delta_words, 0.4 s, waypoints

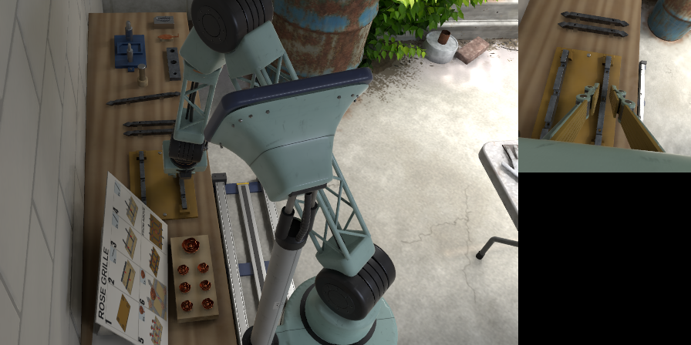R -91 1396 1136, -8 89 45, 99 0 17, 28. Base. Camera 2185, 9 77 63, 99 -11 0

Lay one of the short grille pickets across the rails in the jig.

R left 1 up 15 away 1 open 1 B499500500
